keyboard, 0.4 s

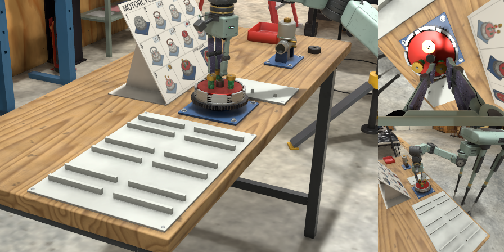R 94 522 1601, 0 100 0, -59 0 81, 23. Base. Camera 626, 1 40 92, 100 -2 0

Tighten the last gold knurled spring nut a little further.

> d1 e12 x23
